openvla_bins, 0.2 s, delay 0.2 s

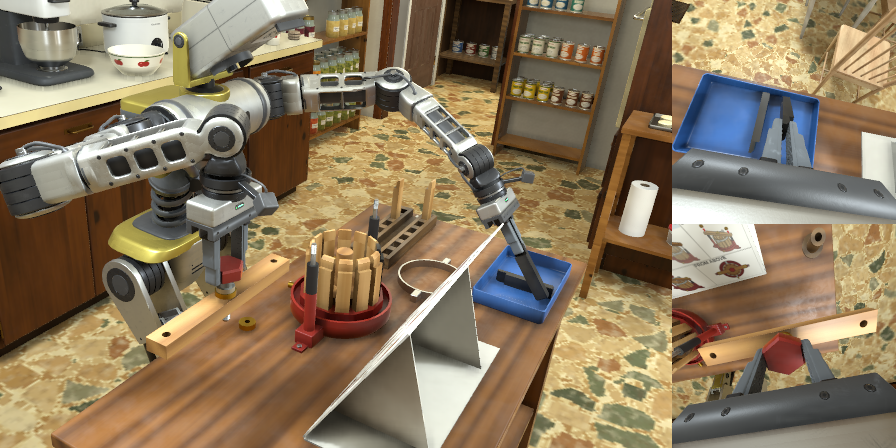R -161 64 956, -7 90 43, -50 35 -80, 48. L 397 50 1428, 46 88 9, -51 35 -79, 8. Base. Camera 764, 7 -90 -44

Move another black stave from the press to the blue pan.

128 128 128 128 128 128 88 121 133 136 131 125 134 0 128 128 128
